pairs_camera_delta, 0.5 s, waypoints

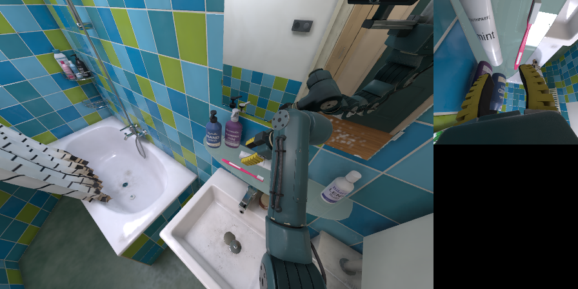R 111 32 530, -44 29 85, -32 83 -45, 51. Base. Head -25 45. Camera 1647, 0 -71 -71

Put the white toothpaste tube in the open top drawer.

position x=+21 y=-12 z=+12 rotation rx=-4.1 ry=+2.4 rz=+7.7 grip=-1 | base forward=+0 left=+0 turn_left=+0.0
